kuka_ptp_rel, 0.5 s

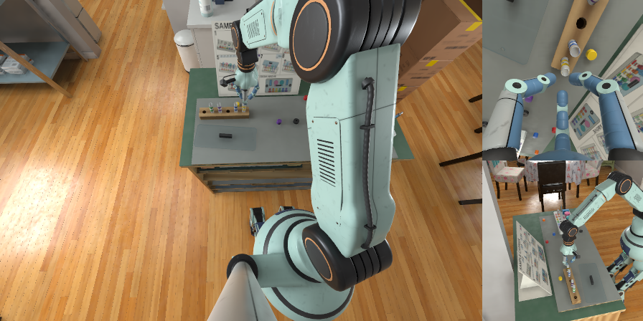R joints -17 34 84 -4 54 28, 531 165 944, 0 -2 -100, 99 -15 1, 23, tips 0 -20 147, 17 9 147, -17 9 146. Torso joints 270. Base. Camera 29 208 1493, 36 -2 -93, -4 -100 0

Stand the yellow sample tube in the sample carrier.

PTP_REL {A1 -0.69, A2 0.97, A3 -0.66, A4 -0.15, A5 -0.27, A6 0.78}
GRIP(22.7)
